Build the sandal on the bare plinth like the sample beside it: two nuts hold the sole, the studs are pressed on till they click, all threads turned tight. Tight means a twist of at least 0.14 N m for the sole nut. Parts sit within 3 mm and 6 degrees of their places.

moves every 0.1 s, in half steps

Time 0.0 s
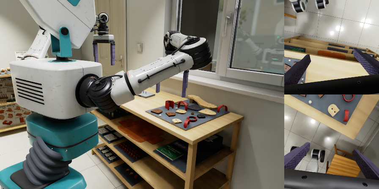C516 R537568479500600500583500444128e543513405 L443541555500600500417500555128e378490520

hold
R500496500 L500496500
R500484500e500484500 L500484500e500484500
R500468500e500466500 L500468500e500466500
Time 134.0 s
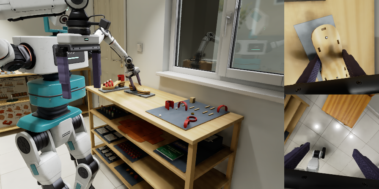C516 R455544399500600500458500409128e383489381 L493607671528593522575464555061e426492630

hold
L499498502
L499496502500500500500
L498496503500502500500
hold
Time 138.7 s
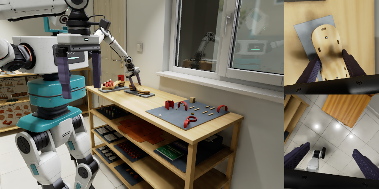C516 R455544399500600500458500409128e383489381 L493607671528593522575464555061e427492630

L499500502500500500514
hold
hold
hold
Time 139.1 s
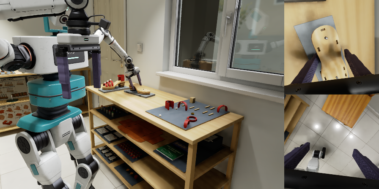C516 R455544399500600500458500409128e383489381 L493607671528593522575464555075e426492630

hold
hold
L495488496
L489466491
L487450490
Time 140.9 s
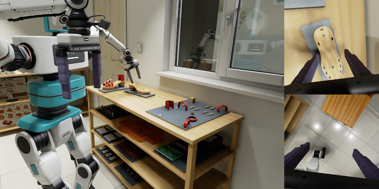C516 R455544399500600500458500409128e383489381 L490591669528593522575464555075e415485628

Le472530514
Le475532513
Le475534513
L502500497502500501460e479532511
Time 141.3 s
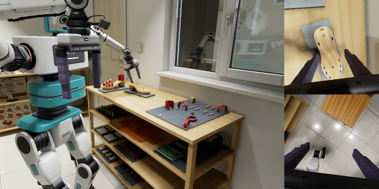C516 R455544399500600500458500409128e383490381 L490591669528593522575464555075e410492631

L514500478500502503460e501520508
L531500456498504506460
L551502431497506508460
L564502413495506509500
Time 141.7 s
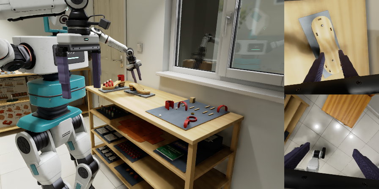C516 R455544399500600500458500409128e383489381 L497591660525595520578468554035e414495632

L570502405494506511500e568518504
L571502401494508511500e572534505
L573502399494508511500
L573502399493508510500
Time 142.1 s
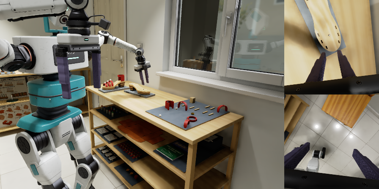C516 R455544399500600500458500409128e383490381 L511591642519597516583475551034e430501633

L574502401493508510500
L574502401493508510500
L574502401493508510500
L574502401493508510500
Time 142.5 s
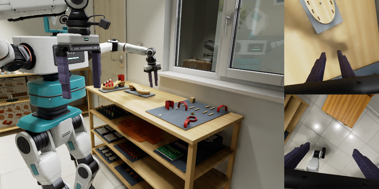C516 R455544399500600500458500409128e383490381 L527592620512599509587485547034e449517629

L573502399494508508500
L573502399495508509500e598576422
L573502399495508509500
L572506404494508508500
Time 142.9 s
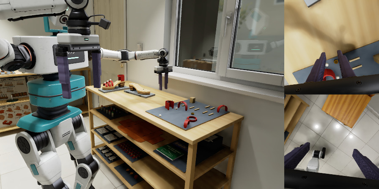C516 R455544399500600500458500409128e383489381 L543592598505600504590494542034e470535613

L555534422495508506500
L539560447498506503500
L522574474
L509574495
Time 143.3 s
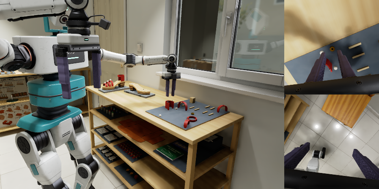C516 R455544399500600500458500409128e383489381 L554600583500600500592500538034e481540598

L502558501
L499540502
L500520500
hold
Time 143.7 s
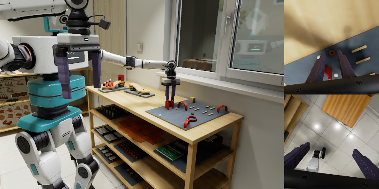C516 R455544399500600500458500409128e383489381 L554612583500600500592500538034e480543597

hold
L500500503
L500502503
L502514501
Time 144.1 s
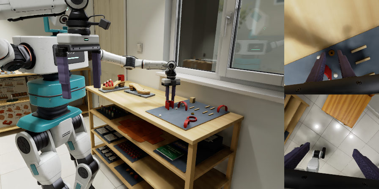C516 R455544399500600500458500409128e383489381 L554612583501600500592499538034e480543598

L502528501
L500532500
L500526500
L500514500
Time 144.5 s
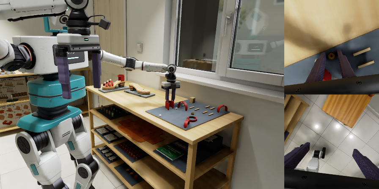C516 R455544399500600500458500409128e383489381 L554618583500600500592500538034e480545596

L501504498
hold
L501500498500500500466
hold
hold
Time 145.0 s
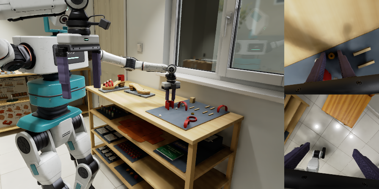C516 R455544399500600500458500409128e383489381 L554618583500600500592500538034e480546596

hold
hold
hold
hold
hold
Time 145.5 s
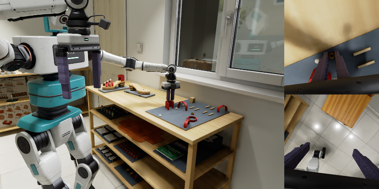C516 R455544399500600500458500409128e383489381 L554618583500600500592500538018e480546596

L500474500
L500444500
L500414500
L494402505499498502500
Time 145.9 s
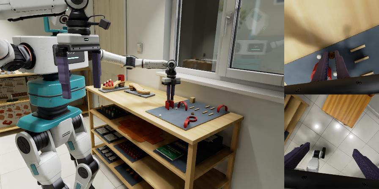C516 R455544399500600500458500409128e383489381 L554607583501600500592499538018e480542598

L478410529499492502500
L459430557499486502500
L441462580499478502500
L427488595499474502500
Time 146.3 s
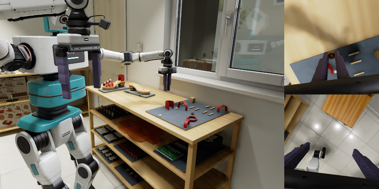C516 R455544399500600500458500409128e383489381 L548593591501600500589499545018e473536610

L423500600499472502500
L425500601499472502500
L425500601499472502500
L425500601500472500500
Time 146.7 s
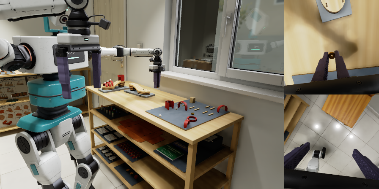C516 R455544399500600500458500409128e383489381 L532592613501600500578500563018e455524627

L423500603502472501500e426422534
L423498603499472502500e433432521
L425500601499472502500e439442514
L425500601502474501500e443452509
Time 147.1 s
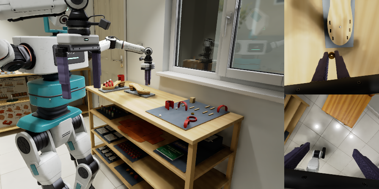C516 R455544399500600500458500409128e383490381 L515592635500600500562500578018e440508632

L425500601500474500500e450464507
L425498601500472500500e456472504
L425498601502472501500e462482503
L426500599502472501500
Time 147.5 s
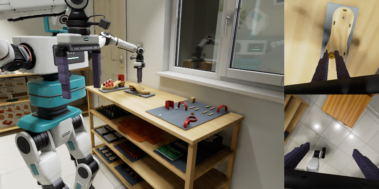C516 R455544399500600500458500409128e383490381 L498592657500600500545500589018e429502633

L432500591502476501500
L441500580502478501500
L455508561502484501500
L470514542500488500500
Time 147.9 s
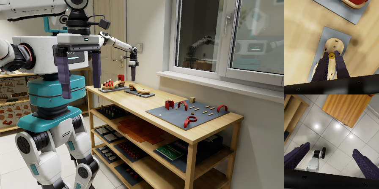C516 R455544399500600500458500409128e383490381 L483593677500600500527500596018e426502634

L486520522
L495520506
L500512500
L500504500502500501500
